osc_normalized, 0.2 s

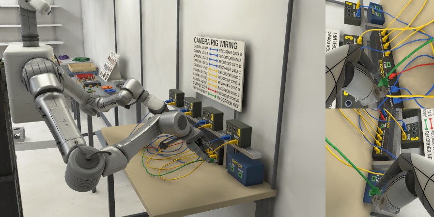R 637 -410 135, 56 -32 -77, 49 87 -1, 3, tips 16 36 133, 18 63 135, 7 48 68, -11 47 60. L 643 57 153, 57 31 -76, -46 89 2, 3, tips 16 -37 133, 17 -64 135, 7 -49 67, -11 -46 60. Base. Camera 57 -1441 652, 35 90 -27, 93 -36 0

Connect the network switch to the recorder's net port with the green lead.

[0.101, -0.038, -0.010, 0.006, 0.001, 0.188, 1.00, 0.000, 0.000, 0.000, 0.000, 0.000, 0.000, 0.000, 0.000, 0.000, 0.000, 0.000, 0.000, 0.106, -0.254, -0.008, -0.010, 0.002, -0.191, 1.00, 0.000, 0.000, 0.000, 0.000, 0.000, 0.000, 0.000, 0.000, 0.000, 0.000, 0.000, 0.000, 0.000, 0.000, 0.000]
